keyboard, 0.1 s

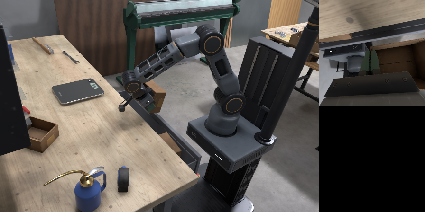R 29 699 978, 46 84 31, -56 0 83, 2. Camera 763, 6 57 82, 99 -10 0

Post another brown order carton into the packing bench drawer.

> d3 f14 w1 x2
